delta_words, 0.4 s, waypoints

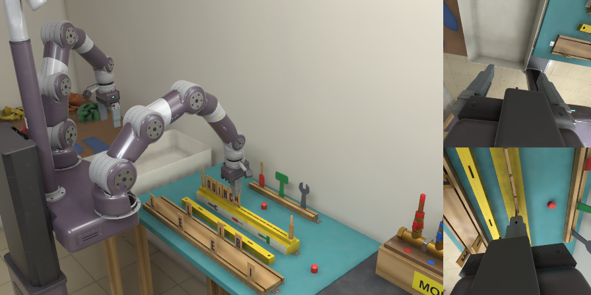R 31 902 1551, 3 99 13, 76 -11 64, 3. L -451 710 1792, 0 100 0, 64 0 -77, 94. Base. Camera 1860, -1 42 91, 100 2 0

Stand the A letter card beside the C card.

R right 3 down 7 near 1 tipnear 2 tipleft 1 close 3 L right 0 B500500500
